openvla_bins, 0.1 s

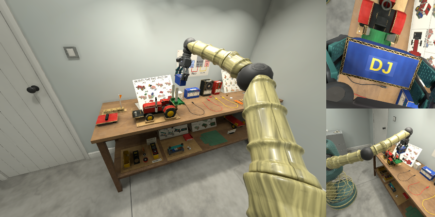R 138 -244 862, -21 86 46, -31 -50 81, 102. Base. Head -19 30. Camera 549, 0 -86 -51

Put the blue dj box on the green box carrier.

132 140 135 128 128 128 227 128 128 128 128 128
